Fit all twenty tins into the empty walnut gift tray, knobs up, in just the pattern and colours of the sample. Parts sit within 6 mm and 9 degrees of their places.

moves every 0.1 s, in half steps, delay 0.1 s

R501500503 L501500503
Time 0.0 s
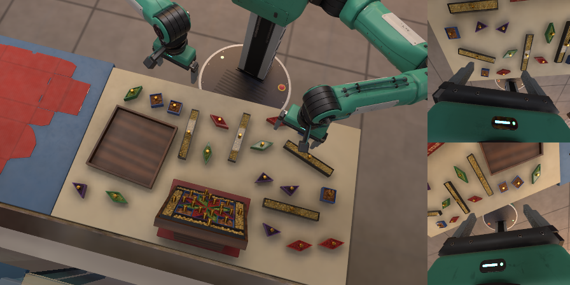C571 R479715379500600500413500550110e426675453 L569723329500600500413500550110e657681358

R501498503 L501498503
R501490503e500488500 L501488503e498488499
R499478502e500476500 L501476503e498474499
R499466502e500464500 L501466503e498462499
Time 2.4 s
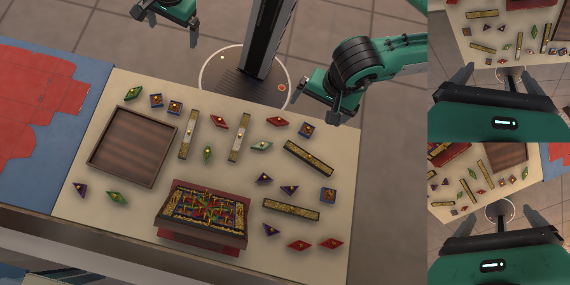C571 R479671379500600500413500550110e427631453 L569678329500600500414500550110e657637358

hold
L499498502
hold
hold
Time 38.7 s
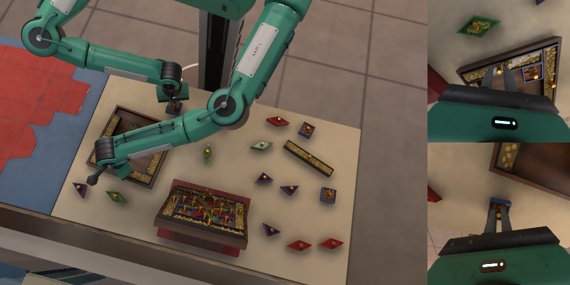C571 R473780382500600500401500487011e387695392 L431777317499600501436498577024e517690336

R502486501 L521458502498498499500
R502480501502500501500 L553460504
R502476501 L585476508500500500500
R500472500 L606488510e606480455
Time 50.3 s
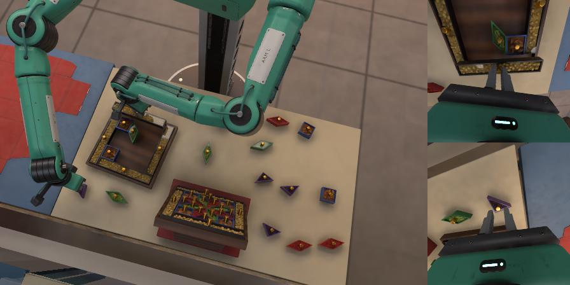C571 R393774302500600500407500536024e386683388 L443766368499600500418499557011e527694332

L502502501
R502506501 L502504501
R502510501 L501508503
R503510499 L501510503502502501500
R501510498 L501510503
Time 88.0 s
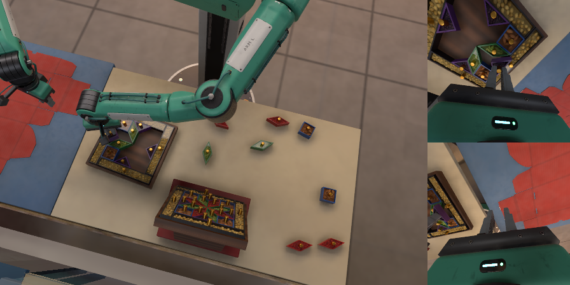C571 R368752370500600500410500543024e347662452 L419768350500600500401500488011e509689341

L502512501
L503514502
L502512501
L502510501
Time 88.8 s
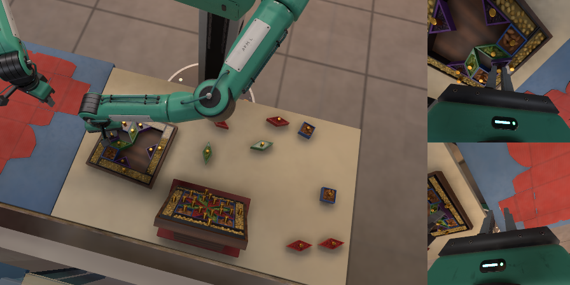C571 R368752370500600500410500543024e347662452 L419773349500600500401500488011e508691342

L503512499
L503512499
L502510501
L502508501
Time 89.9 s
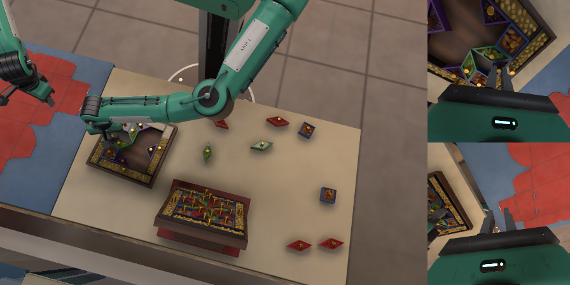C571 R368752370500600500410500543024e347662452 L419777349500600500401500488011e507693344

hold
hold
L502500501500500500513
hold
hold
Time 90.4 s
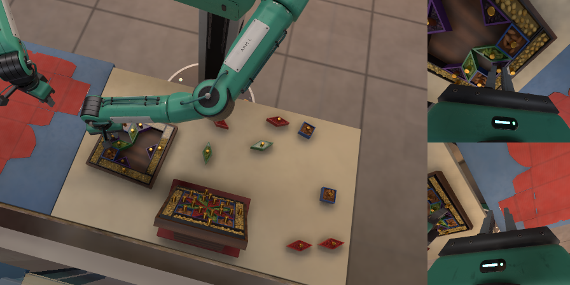C571 R368752370500600500410500543024e347662452 L419777349500600500401500488013e508693344

hold
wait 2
L511478502500502500500
L522456503
L554460502499506502500e550470454
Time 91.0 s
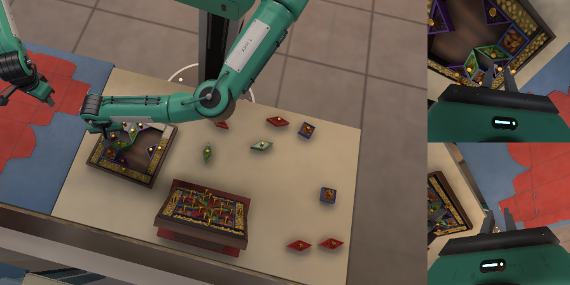C571 R368752370500600500410500543024e347662452 L420774349500600500401500489024e508692343

L587478507500510500500e577476445
L605490507500512500500e590486447
L613498507500512500500e595492454
L611502506501512498500e592492462
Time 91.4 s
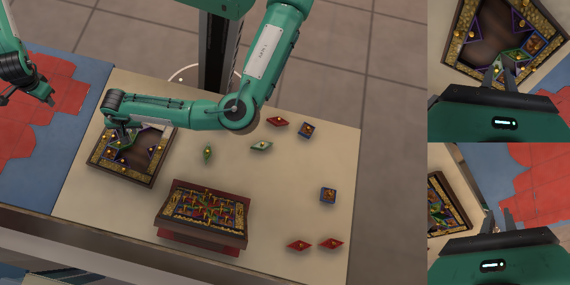C571 R369752370500600500410500543024e347662452 L439769350499600499400499496024e524687332

L612502509501512498500e593490468
L612504509501512498500e594490473
L613504507501510498500e594488478
L613504507501510498500e593486482
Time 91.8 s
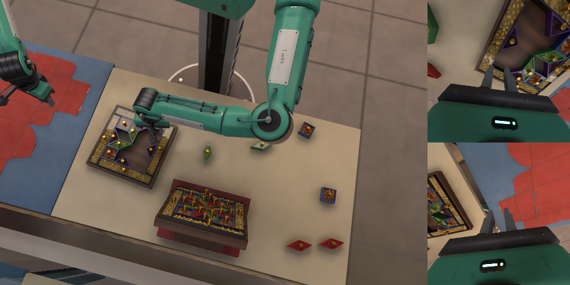C571 R368752370500600500410500543024e347662452 L462769352500600500400500505024e544685324

L610502508500512500500e596488489
L610502508500512500500e595484493
L610502508501512498500e595482498
L610502508501512498500e599480503
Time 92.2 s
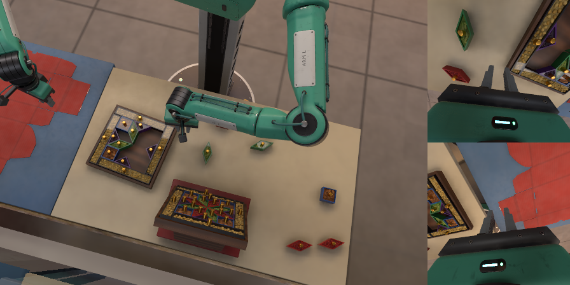C571 R368752370500600500410500543024e347662452 L486769353499600500401499513024e565682321

L610502508500512500500e599480510
L612504509500512500500e602480517
L612502509501512498500e603478522
L608502506501512498500e603476529
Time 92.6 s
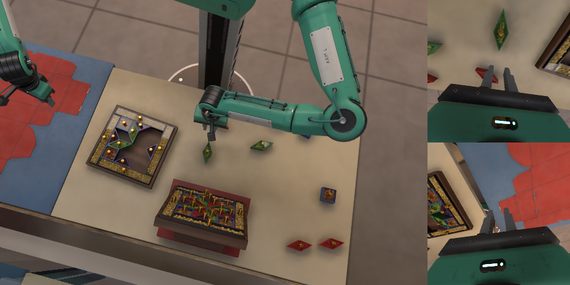C571 R369752370500600500410500543024e347662452 L507769354499600500402499521024e588678323

L608502506500510500500e603472536
L610502508500510500500
L609502509501512498500
L609502509501512498500
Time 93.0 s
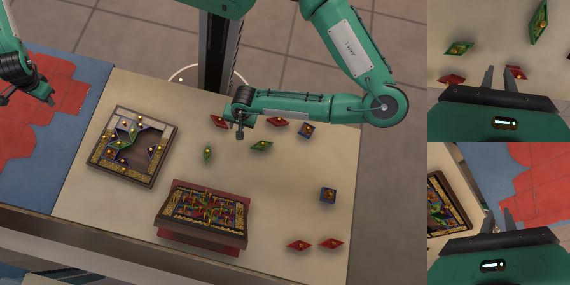C571 R369752370500600500410500543024e347662452 L534769356499600500405499531024e611673332

L610504508498512499500e610482584
L610502508498512499500e610484599
L609502509501510498500e603480606
L610502508501510498500e589472609
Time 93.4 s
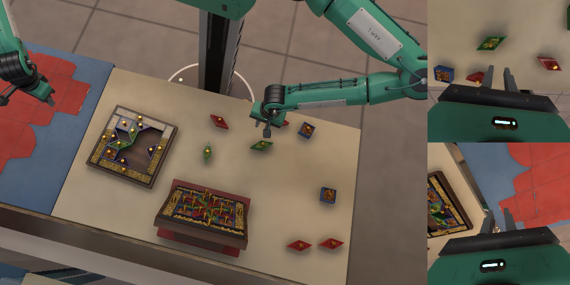C571 R369752370500600500410500543024e347662452 L558769357500600500408500539024e636668350

L610502508500512500500e576460607
L607502508500512500500
L609502509500512500500
L607504508500512500500
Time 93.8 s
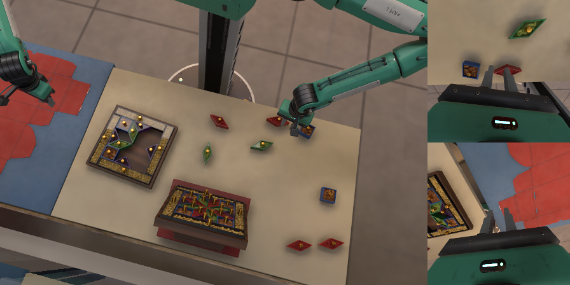C571 R369752370500600500410500543024e347662452 L581769358499600500412499547024e653661374

L603508508498510499500
L579520507499508497500
L554528505501506498500
L528520501
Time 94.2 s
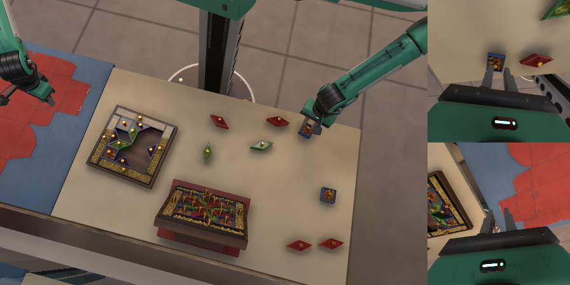C571 R369752370500600500410500543024e347662452 L601772359500600500415500553024e660654393

hold
hold
hold
hold
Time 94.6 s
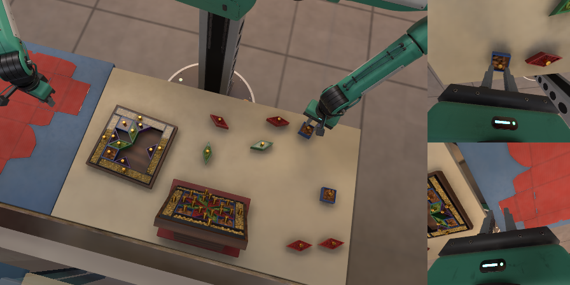C571 R369752370500600500410500543024e347662452 L603773359500600500416500554024e660654393

hold
L499502502
L496504502
hold
hold
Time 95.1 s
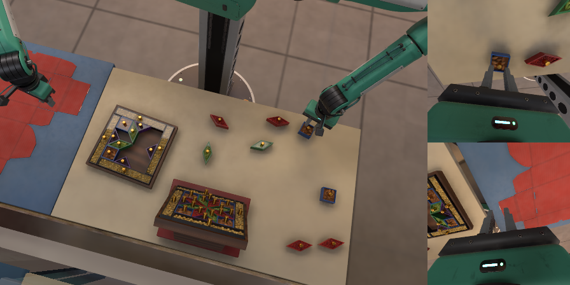C571 R369752370500600500410500543024e347662452 L603773359500600500416500554024e660654393

hold
L501512503
L499524502
L497530501
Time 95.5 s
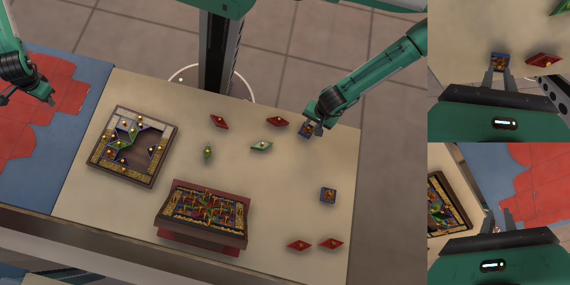C571 R369752370500600500410500543024e347662452 L603775360500600500416500554024e660654392

L500528500
L501518503
hold
hold
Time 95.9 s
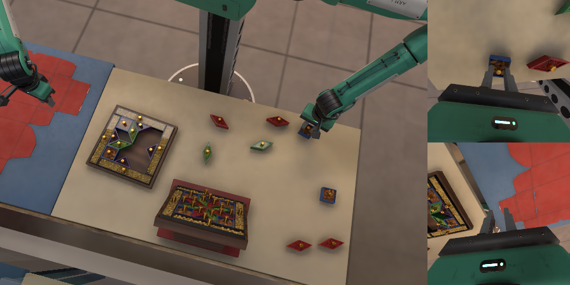C571 R369752370500600500410500543024e347662452 L602780359500600501416500554024e658656387

L502500501
L502500501498500499476
hold
hold
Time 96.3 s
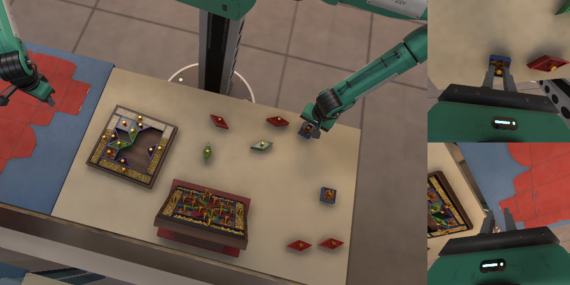C571 R369752370500600500410500543024e347662452 L602780359500600500416500554012e658656387

hold
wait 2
L499474502
L493446503
L470432502
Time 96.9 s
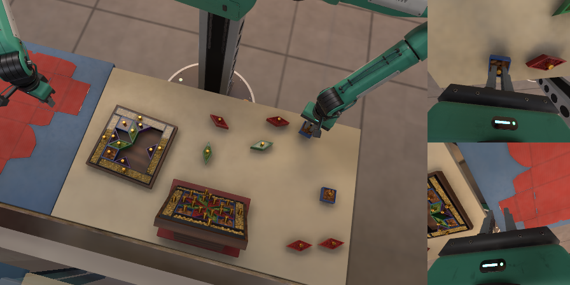C571 R369752370500600500410500543024e347662452 L602775359500600500416500554011e659655389

L443432499502498501500
L418454494502496501500
L397480492
L389496494500496500500
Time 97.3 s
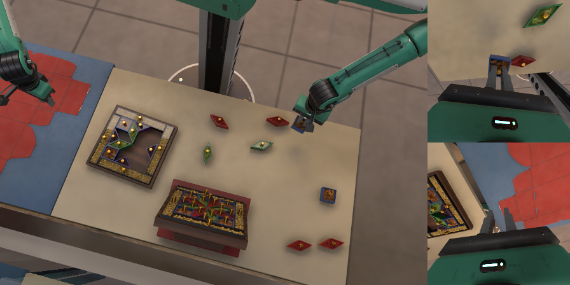C571 R369752370500600500410500543024e347662452 L588763359500600500415500552011e659655390

L387500493499496502500
L389500494499496502500
L391500495
L391500495499498502500
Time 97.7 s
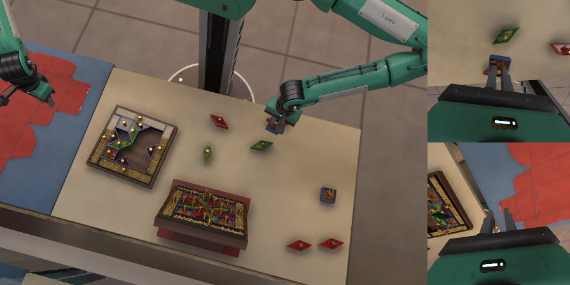C571 R369752370500600500410500543024e347662452 L564763357500600500413500550011e648664365

L389502494499496502500e404538399
L389502494502496501500
L389500494502496501500
L391500495
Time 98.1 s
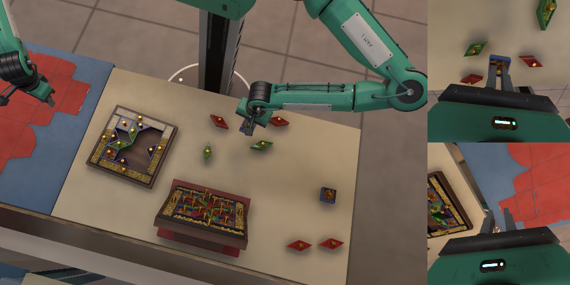C571 R369752370500600500410500543024e347662452 L539763356500600501412499548011e628673343

L391500495499496502500e389530439
L391500495499496502500e386524447
L391500495499496502500e390522456
L391500495
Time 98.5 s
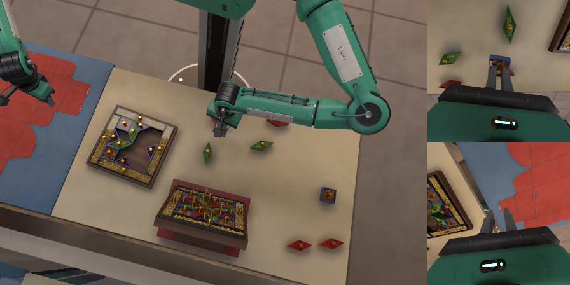C571 R369752370500600500410500543024e347662452 L518763354500600500411499545011e603680330

L391500495500496500500
L391500495
L391500495499496502500e392512486
L392500494501496503500e395508493
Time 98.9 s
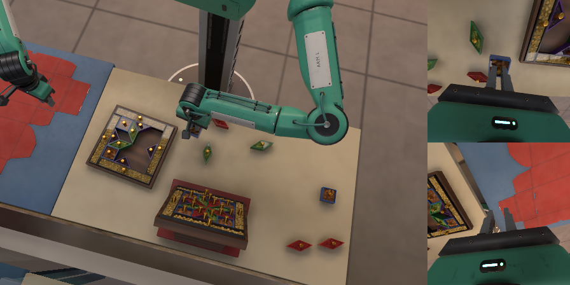C571 R369752370500600500410500543024e347662452 L493763353500600501410500543011e579685324

L392500494501496503500e397508500
L393502495499496502500
L398504495
L420514495499498502500
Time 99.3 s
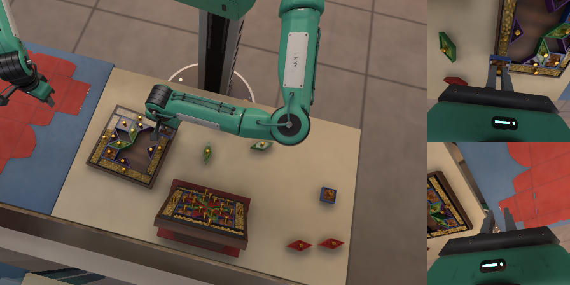C571 R368752370500600500410500543024e347662452 L466763351500600501408499540011e556688323

L445522497
L474516500
hold
hold
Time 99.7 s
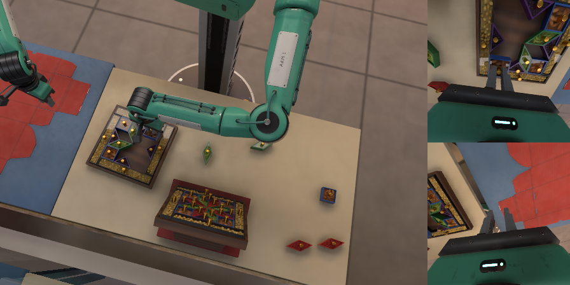C571 R368752370500600500410500543024e347662452 L455766351499600501408499539011e544691326

hold
hold
L503502499500498500500
L506500499
L504500501500500500500
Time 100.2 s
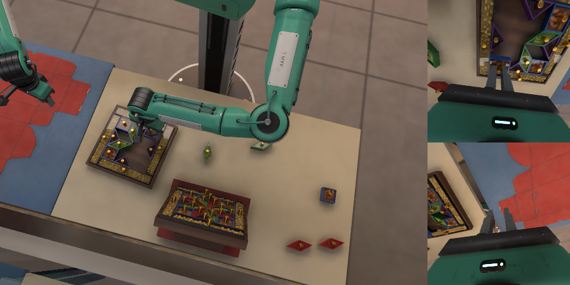C571 R368752370500600500410500543024e347662452 L456766351499600501408499538011e544691326

hold
hold
L503512502
L504522505
L504522505
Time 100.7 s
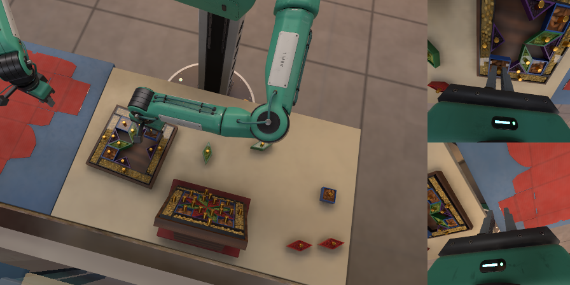C571 R368752370500600500410500543024e347662452 L456767351499600501408499539011e544691326

L502518504
L502518501
L502520501e494502501
L503522502
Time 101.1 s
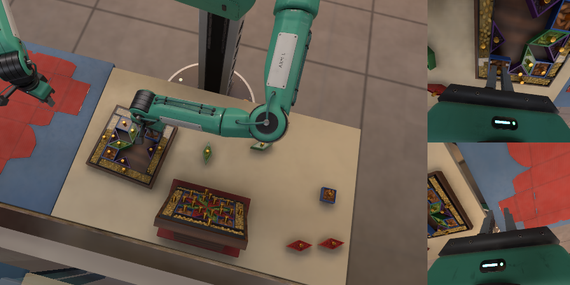C571 R368752370500600500410500543024e347662452 L456771351499600501408499539011e544694327

L506524502500502500500
L506522502
L503518502
L503512502
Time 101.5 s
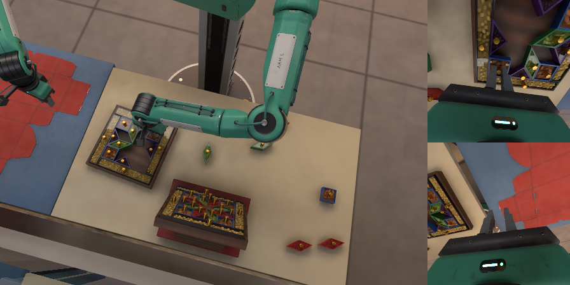C571 R368752370500600500410500543024e347662452 L456776352499600501408499539011e544695328

hold
L503502499
hold
L503500499500500500513
hold
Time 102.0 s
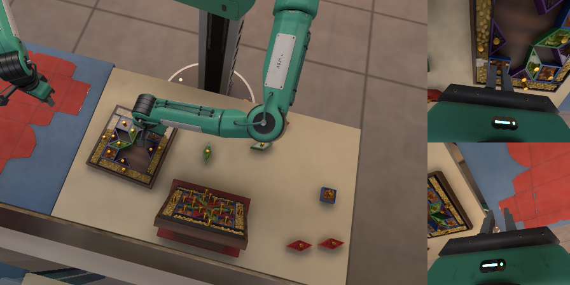C571 R368752370500600500410500543024e347662452 L456778352499600501408499539011e543696328

hold
hold
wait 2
L507478500
L517456497
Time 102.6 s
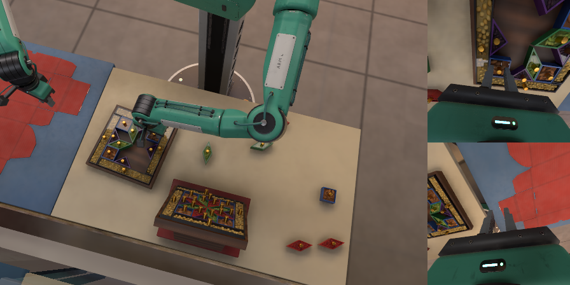C571 R368752370500600500410500543024e347662452 L457777351499600501408499539024e543696328

L548458486
L580474476e576470478
L597488468
L603498467500502500500
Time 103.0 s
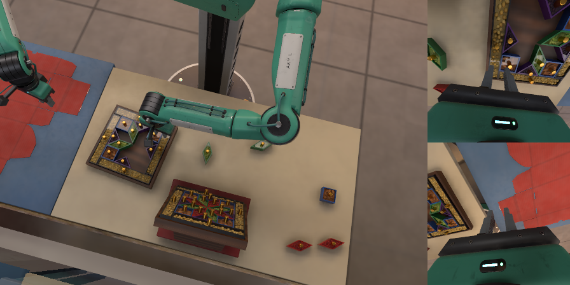C571 R368752370501600500410501543024e347662452 L463770349499600501408499539024e554691325

L603502467
L603500467e598476500
L601500466e595472505
L601502466499502497500e596474510
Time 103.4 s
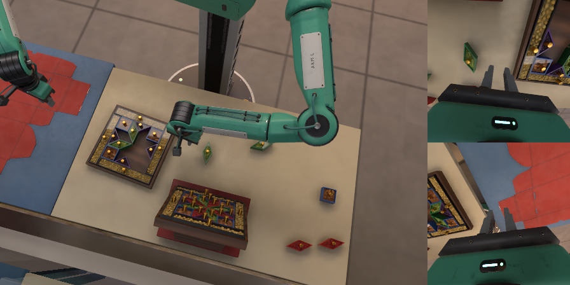C571 R369752370500600500410500543024e347662452 L485769342499600500408499540024e576686323

L604502465e596476518
L603502467e596472522
L603502467500500500500e594472528
L603502467500502500500e591472533
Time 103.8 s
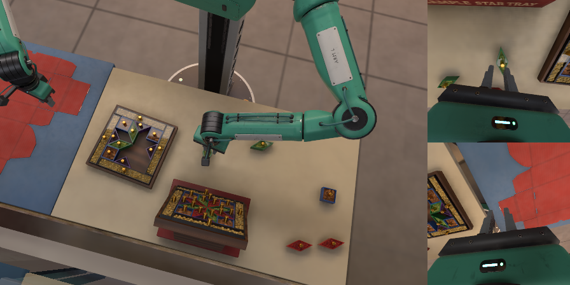C571 R369752370500600500410500543024e347662452 L510769333500600500409500541024e597681327

L603500467e586472537
L601500466e581472541
L601502466e574476544
L601502466500502500500e570476546
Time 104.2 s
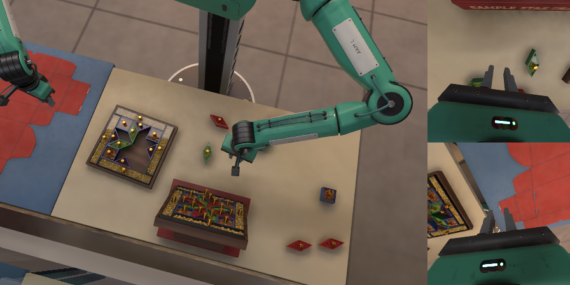C571 R369752370500600500410500543024e347662452 L533769325500600500409500542024e617675335

L602502469e563476546
L602500469e559478548
L601500466e555476548
L601502466
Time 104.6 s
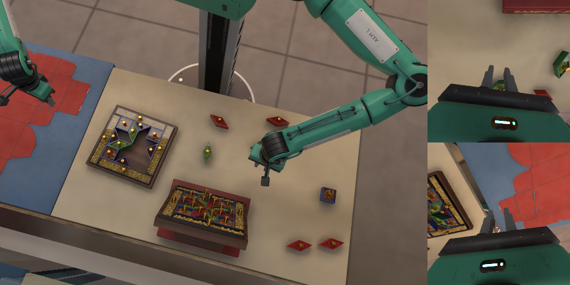C571 R369752370500600500410500543024e347662452 L555769317499600500410499543024e632670346

L601502466500502500500
L603502467
L600500468
L600500468
